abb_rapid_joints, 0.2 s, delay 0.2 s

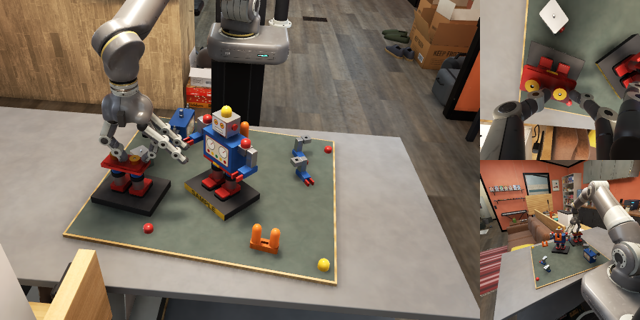R joints 20 52 3 63 -25 78 -132, 726 -224 161, 0 0 -100, -5 100 0, 32, tips 0 -29 176, 30 122 159, 0 27 178, -30 125 157. Torso joints 788. Base. Camera 1499 43 752, -80 -1 -60, -4 100 5
MoveAbsJ [20.4,51.7,3.2,62.6,-24.6,77.7,-132.3], vmax, fine, tool0;
g_MoveTo 32.4;
Set_thumb [0.0,-28.8,175.6];
Set_index [30.3,122.0,159.4];
Set_middle [0.0,26.9,178.0];
Set_ring [-30.3,124.7,156.7];
Set_torso [788.2];
Set_base [0.0,0.0,0.0];

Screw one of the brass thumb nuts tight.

MoveAbsJ [20.5,51.7,3.5,62.6,-24.9,77.8,-134.0], vmax, fine, tool0;
g_MoveTo 32.1;
Set_thumb [0.0,-28.5,175.5];
Set_index [30.3,125.0,156.5];
Set_middle [0.0,27.0,177.9];
Set_ring [-30.3,123.9,157.7];
Set_base [-0.1,0.0,0.0];
